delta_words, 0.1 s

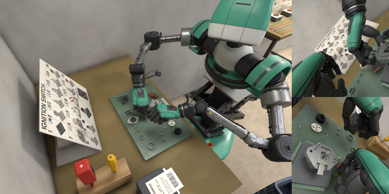R -13 713 546, -6 100 -1, 22 0 -98, 0, tips 17 35 106, 19 55 108, 7 44 65, -10 41 58, -21 41 52. L 28 656 446, -59 79 -18, 81 57 -15, 2, tips 18 -34 106, 18 -60 108, 6 -44 75, -10 -40 66, -22 -39 59. Base. Camera 745, 0 74 67, 100 0 0

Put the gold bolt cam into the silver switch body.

R right 0 open 1t500505498i501495497m500501498r499501499l500500499 L right 0 open 1t500500500m500500500r500500500l500500500 B500500500
